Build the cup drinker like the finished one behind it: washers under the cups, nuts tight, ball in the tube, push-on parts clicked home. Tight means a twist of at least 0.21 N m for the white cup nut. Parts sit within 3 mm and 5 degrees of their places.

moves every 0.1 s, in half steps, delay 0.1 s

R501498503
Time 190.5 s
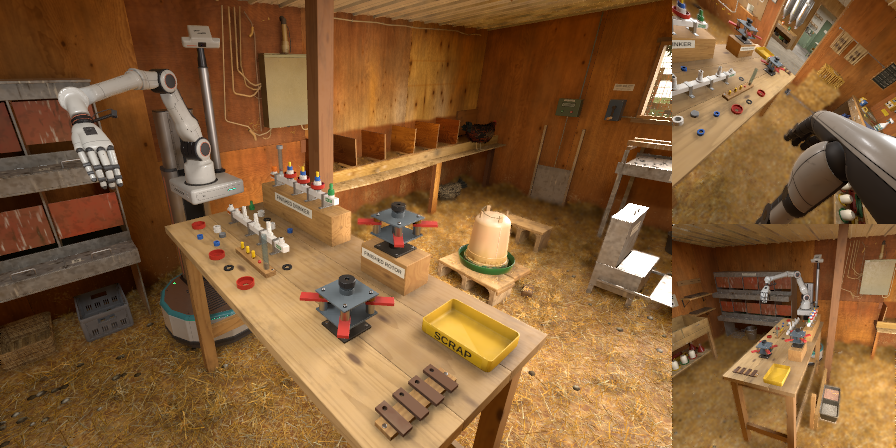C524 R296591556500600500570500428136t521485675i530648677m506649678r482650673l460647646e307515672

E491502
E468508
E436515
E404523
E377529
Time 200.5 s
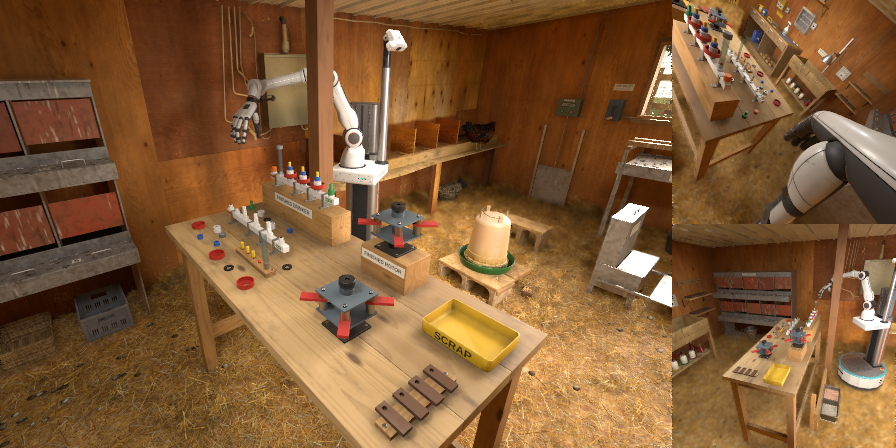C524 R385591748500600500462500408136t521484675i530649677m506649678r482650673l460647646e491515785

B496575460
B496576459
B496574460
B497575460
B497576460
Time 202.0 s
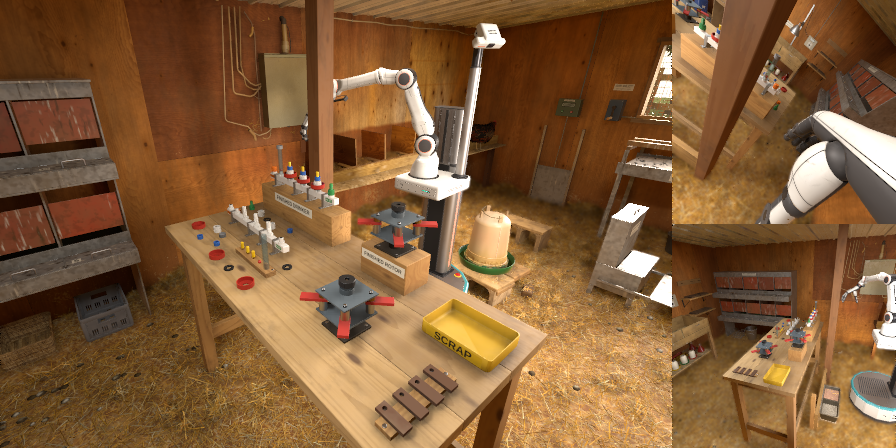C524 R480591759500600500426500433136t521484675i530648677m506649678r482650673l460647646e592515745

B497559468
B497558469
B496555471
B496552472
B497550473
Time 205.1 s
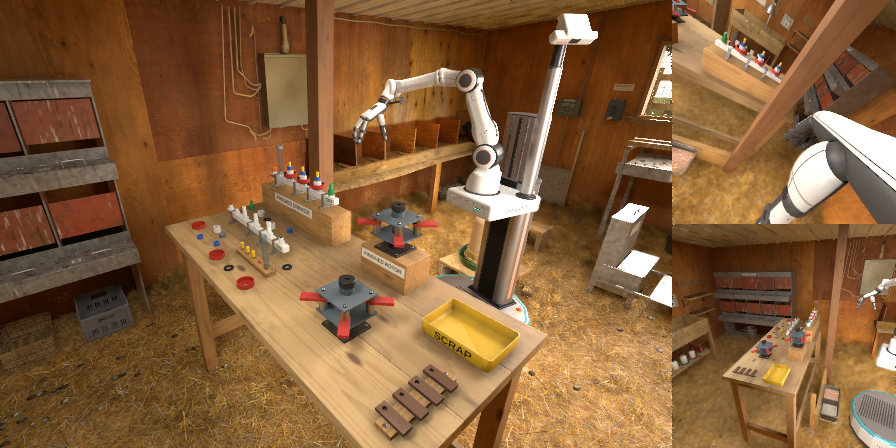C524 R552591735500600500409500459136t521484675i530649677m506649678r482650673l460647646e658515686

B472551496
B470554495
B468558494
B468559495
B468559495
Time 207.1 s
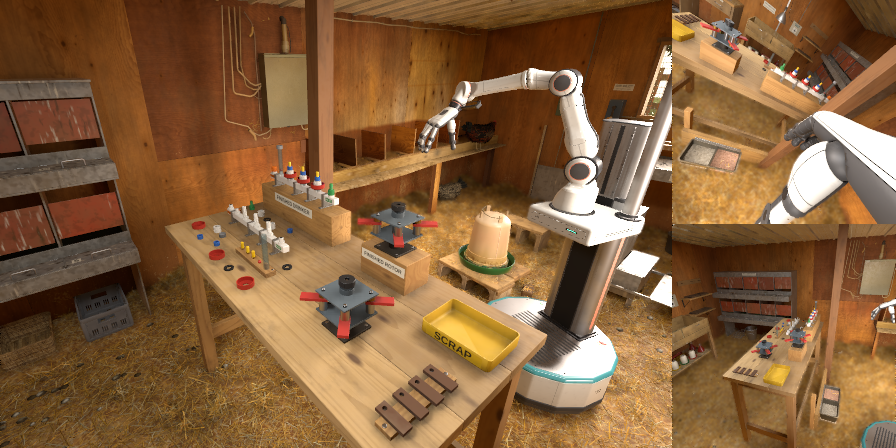C524 R628591683500600500407500463136t521484675i530648677m506649678r482650673l460647646e732515626

B495556504
B494562505
B494563505
B494564505
B494564504
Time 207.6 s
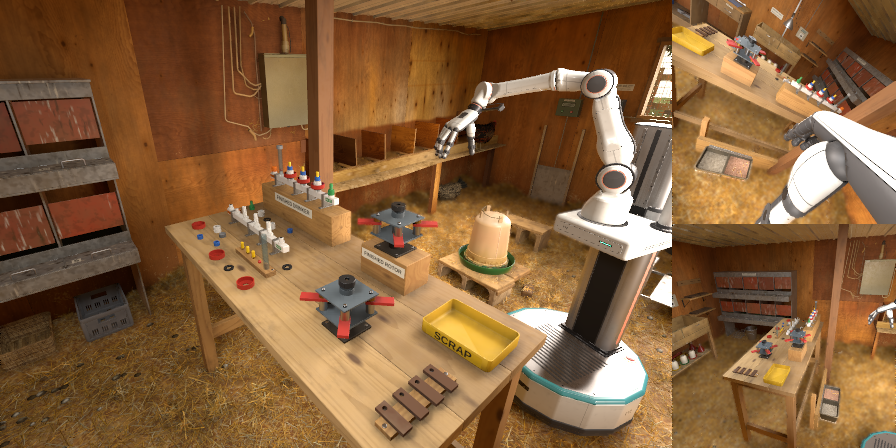C524 R643591650500600500408500461136t521484675i530649677m506649678r482650673l460647646e747515598

B494561504
B495554504
B496547504
B497540503
B497529502
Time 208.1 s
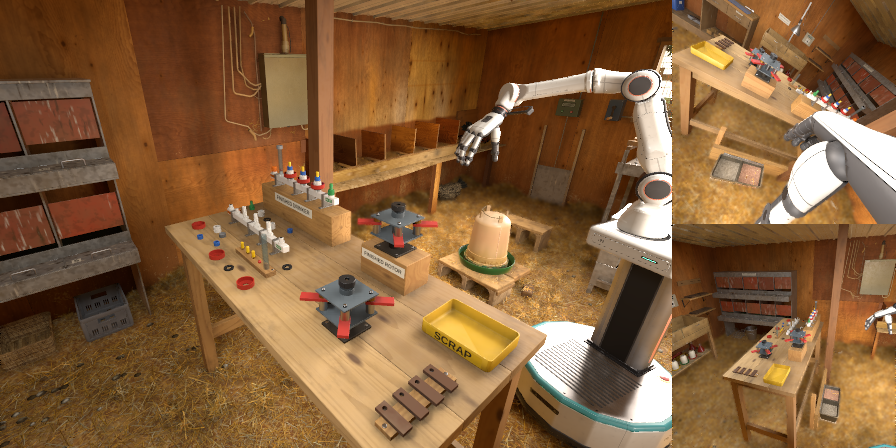C524 R657591619500600500408500460136t521484675i530648677m506649678r482650673l460647646e762515569

B498518501
B499508501
B502509503
B506522508
B510538513
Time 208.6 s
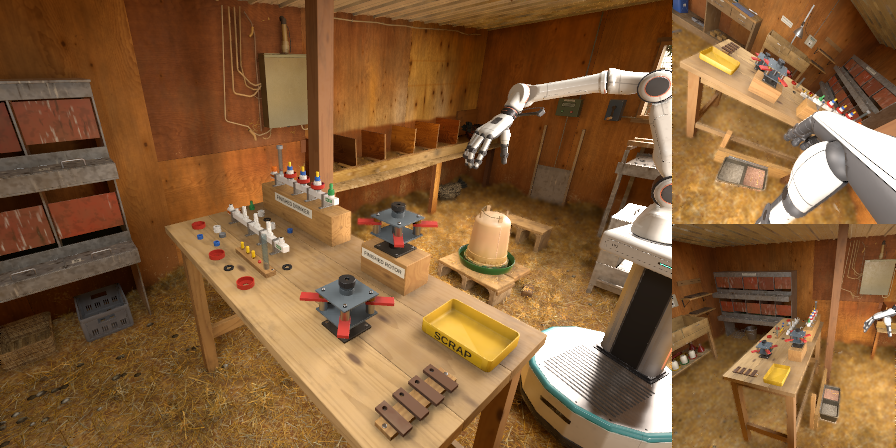C524 R661591610500600500409500459136t521484675i530648677m506649678r482650673l460647646e766515559

B512549516
B512552518
B511548517
B509537513
B506524508
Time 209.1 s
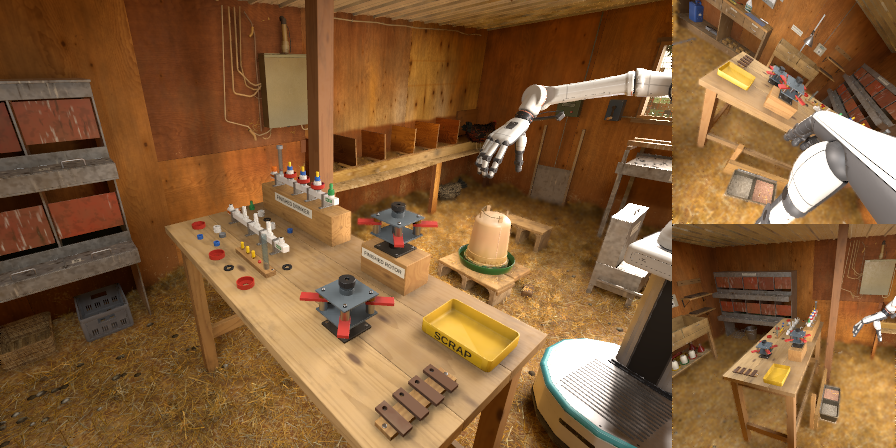C524 R662591578500600500411500454136t521484675i530649677m506649678r482650673l460647646e770515532

B502509502
B499505494
B499512485
B500523475
B501532466
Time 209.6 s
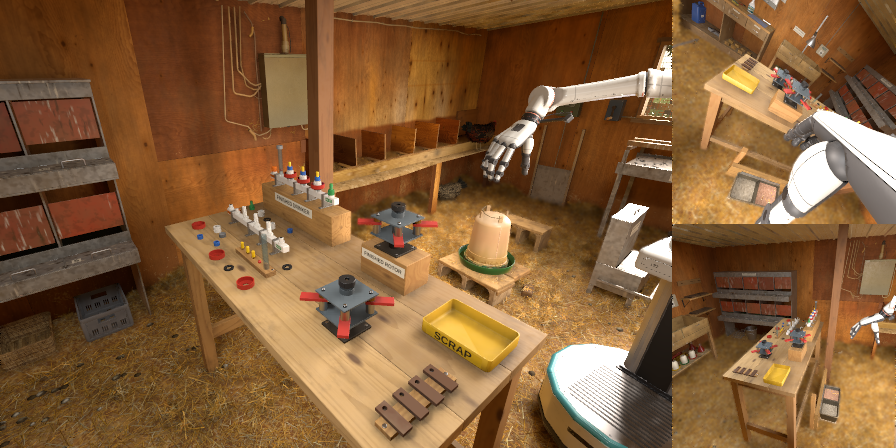C524 R665591570500600500411500455136t521484675i530649677m506649678r482650673l460647646e773515525

B501539458
B501546450
B502552443
B502557438
B503562433
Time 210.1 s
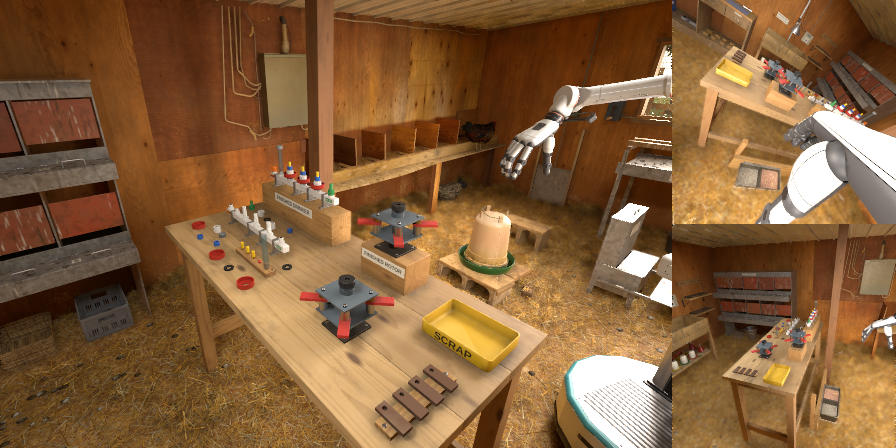C524 R686591573500600500404500470136t521484675i530649677m506649678r482650673l460647646e785515510

B503565429
B503568425
B503568425
B504568425
B504568425
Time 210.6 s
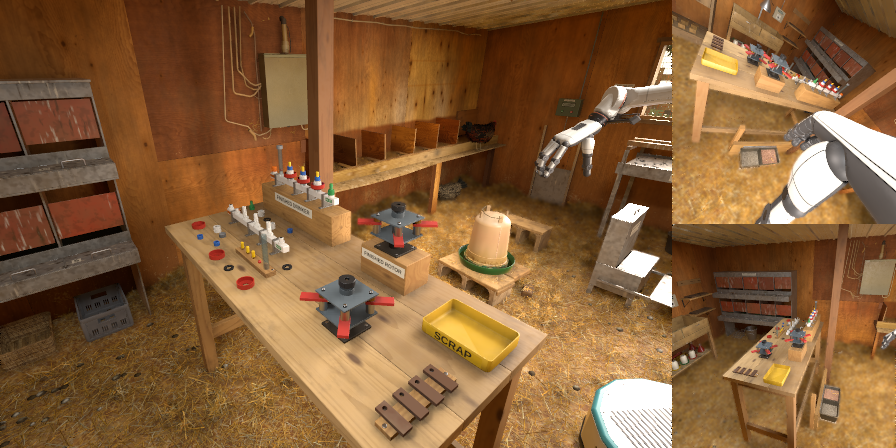C524 R721591571500600500400500497136t521484675i530649677m506649678r482650673l460647646e799515485

B503566428
B503563431
B503559434
B502554441
B501546449
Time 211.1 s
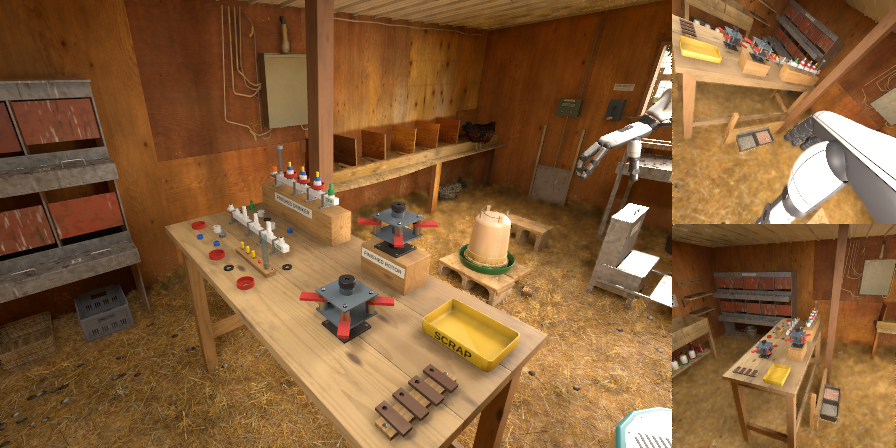C524 R751591562500600500403500522136t521484675i530648677m506649678r482650673l460647646e805515456

B501540455
B501533464
B500525473
B500516482
B500508491
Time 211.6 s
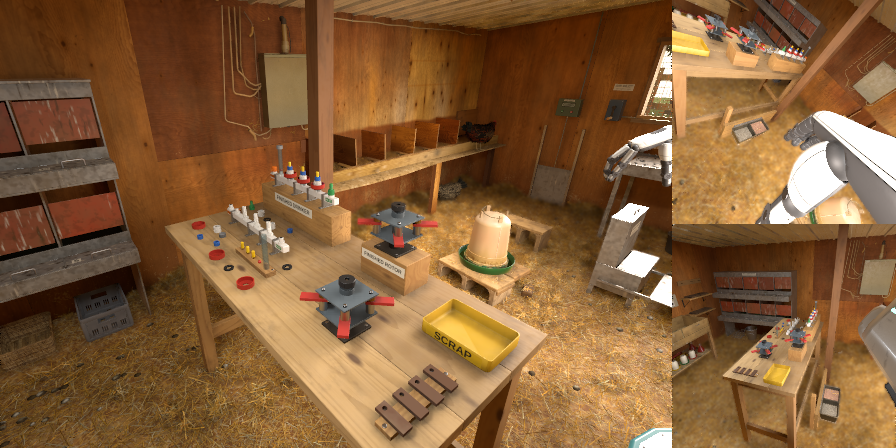C524 R770591550500600500408500540136t521484675i530648677m506649678r482650673l460647646e805515439

hold
hold
hold
hold
hold
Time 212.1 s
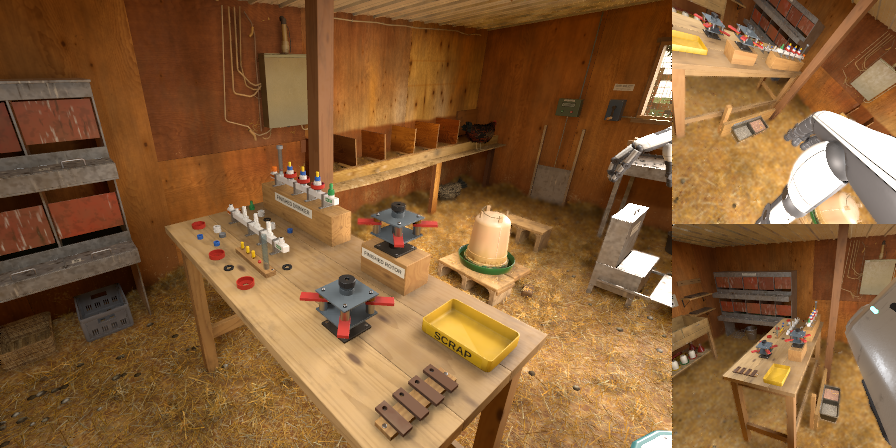C524 R772591549500600500409500541136t521484675i530649677m506649678r482650673l460647646e804515438

B500503500
B500511500
B500522500
B500533500
B500542499
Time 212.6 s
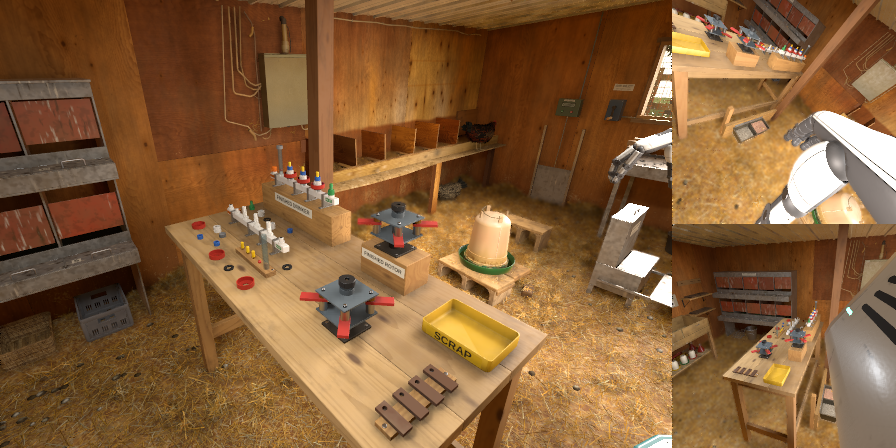C524 R769591544500600500409500541136t521484675i530649677m506649678r482650673l460647646e802515433

B500550499
B500556500
B500560500
B501564499
B501566499
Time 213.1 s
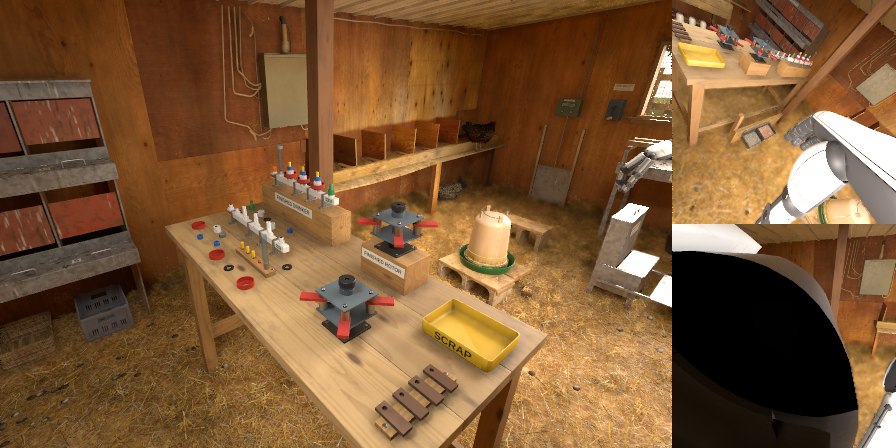C524 R758591519500600500409500541136t521484675i530649677m506649678r482650673l460647646e791515408

B500566500
B500565500
B500561499
B500557499
B500550500
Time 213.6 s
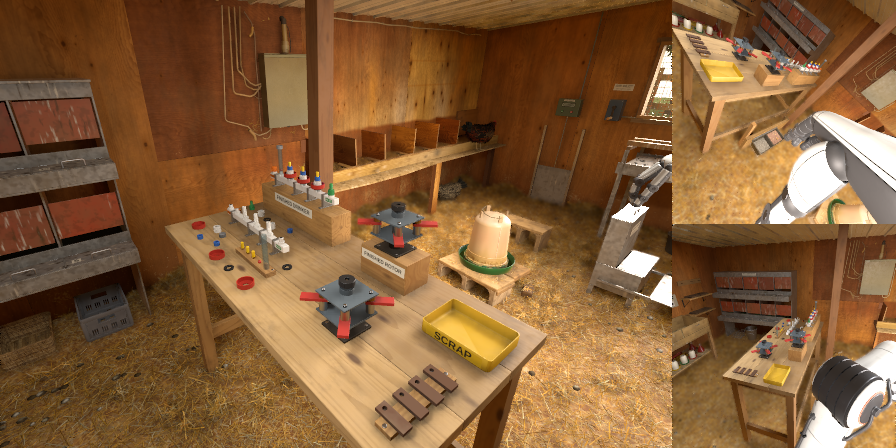C524 R742591484500600500409500542136t521484675i530648677m506649678r482650673l460647646e776515375

B500542500
B500534500
B500525500
B500514500
B502506500
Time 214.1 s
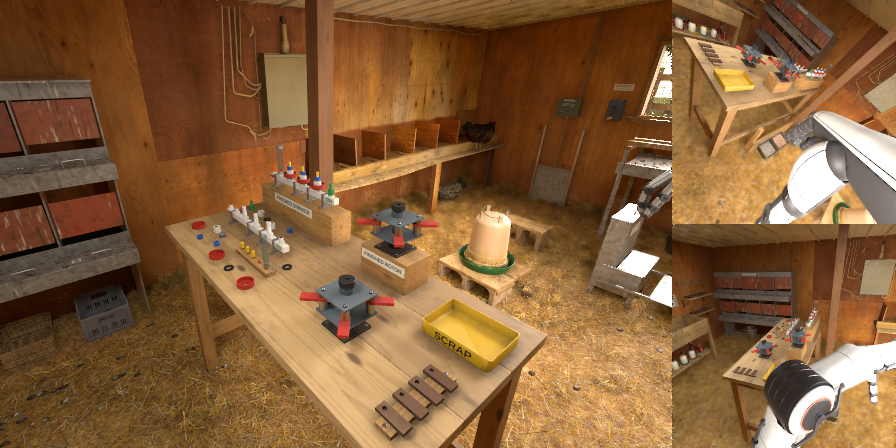C524 R734591466500600501409500542136t521484675i530649677m506649678r482650673l460647646e767515355

B508504500
B519508500
B530515500
B541520500
B548523500
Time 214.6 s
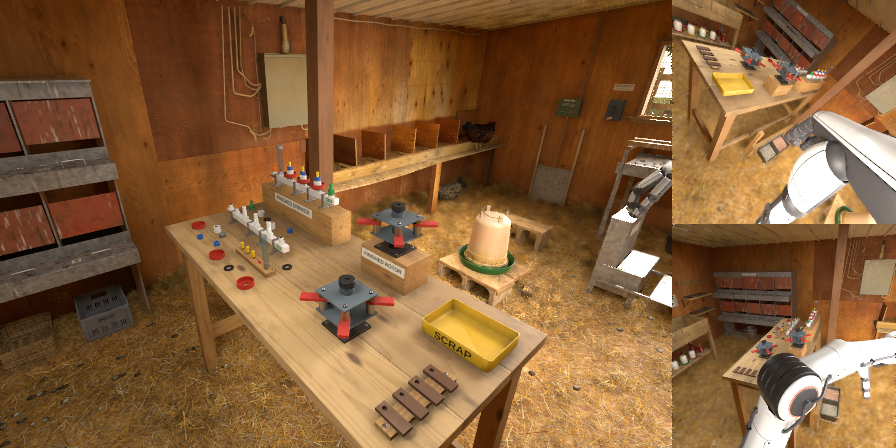C524 R726591466500600500409500542136t521484675i530648677m506649678r482650673l460647646e758515354

B553525500
B555527500
B555527500
B553525501
B548523501
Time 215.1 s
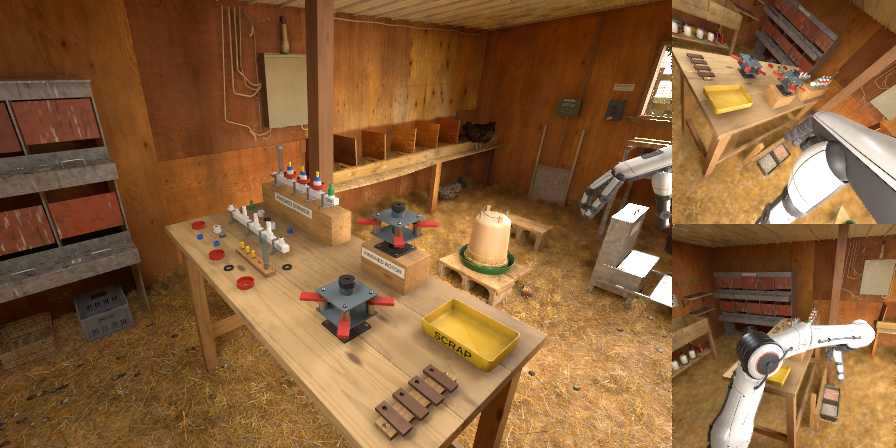C524 R690591465500600500409500542136t521484675i530649677m506649678r482650673l460647646e726515353

B542520500
B533516500
B523511500
B510505500
B503502501
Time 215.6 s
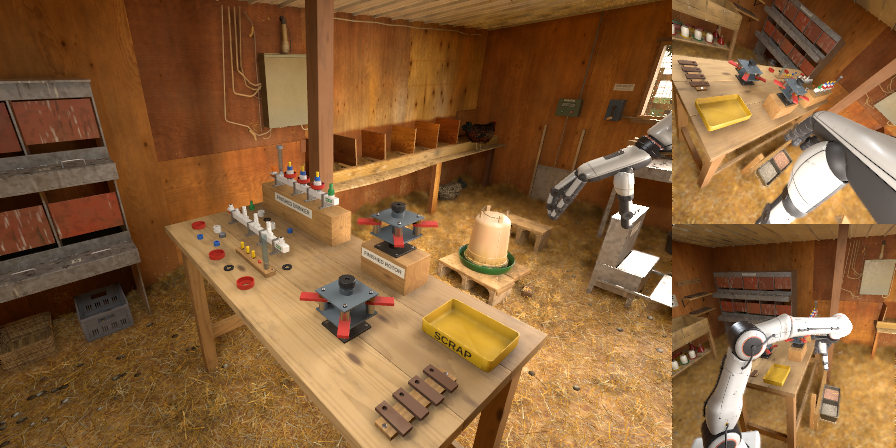C524 R669591464501600500409501541136t521484675i530649677m506649678r482650673l460647646e702515353

B505505503
B511511506
B516518509
B521523512
B526528515
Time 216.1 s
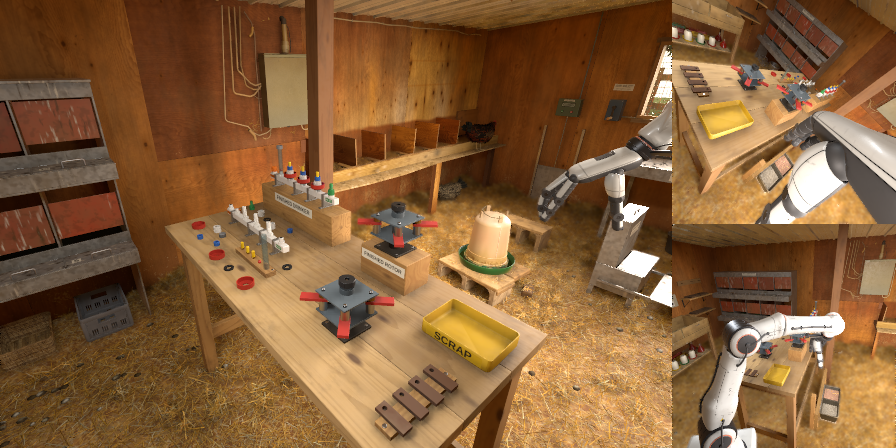C524 R659591460500600500408500539136t521484675i530648677m506649678r482650673l460647646e696515350

B530532517
B534536519
B537540521
B539543523
B541546524
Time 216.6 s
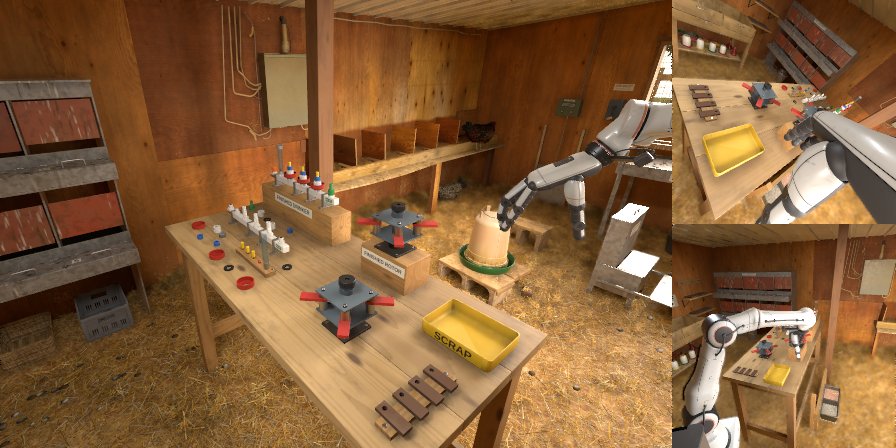C524 R624591445500600500405500533136t521484675i530648677m506649678r482650673l460647646e670515338

B544549526
B546550526
B547551527
B548553528
B547553528
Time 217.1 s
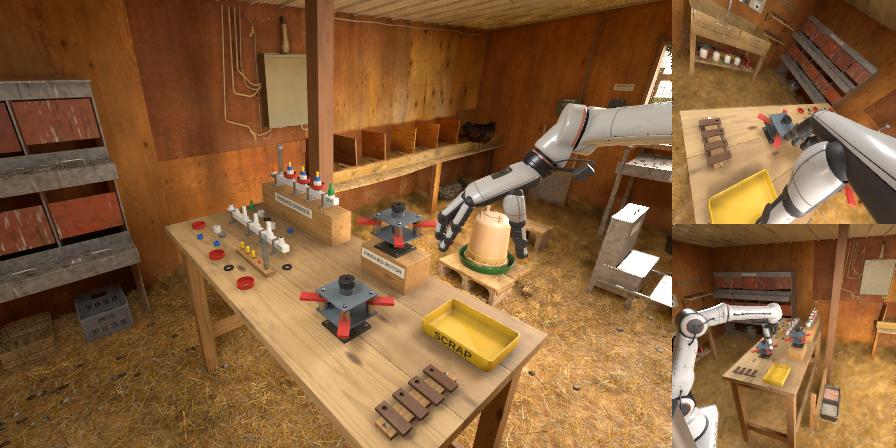C524 R582591423500600500403500524136t521484675i530648677m506649678r482650673l460647646e634515319

B547553527
B545550526
B544548526
B542546525
B539542522
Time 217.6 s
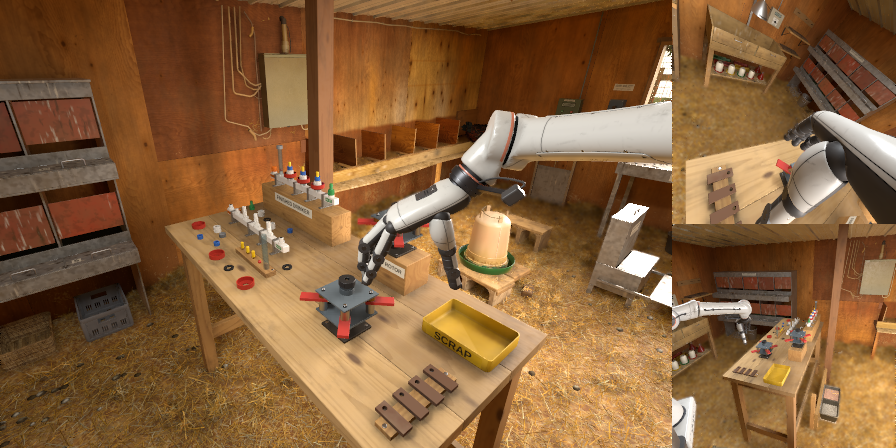C524 R532591389500600500401500513136t521484675i530649677m506649678r482650673l460647646e599515294

B536539521
B532536519
B528531516
B525526514
B521522512
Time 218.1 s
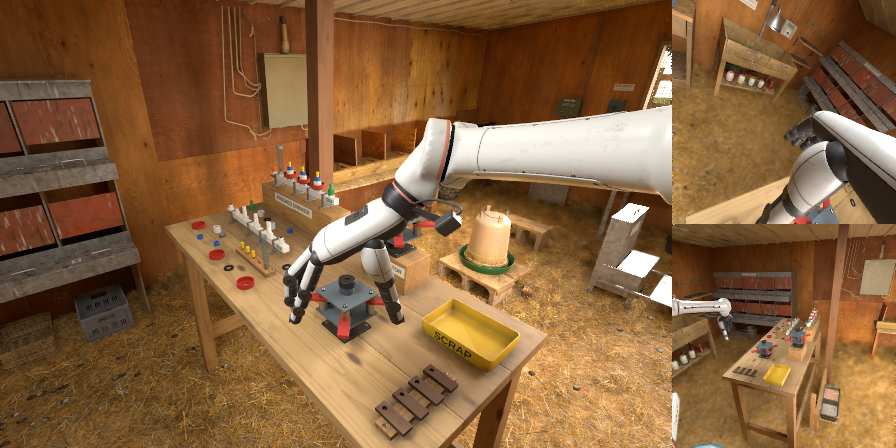C524 R505591366501600500400501506136t521484675i530649677m506649678r482650673l460647646e576515273

B515516509
B510511506
B505505503
B503502496
B507503484
